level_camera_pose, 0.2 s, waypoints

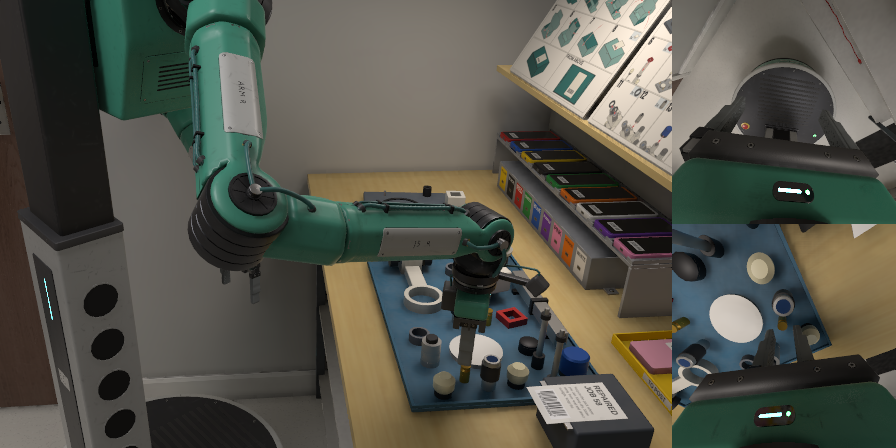R 214 627 861, -1 100 -1, -24 -1 -97, 27. L -221 842 1399, 0 100 0, 68 0 -73, 110. Base. Camera 1494, 1 43 90, 100 -2 0
R554657465499600499476499403027 L445710600500600500568500427110 B500500500

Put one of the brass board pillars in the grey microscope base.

R555663465
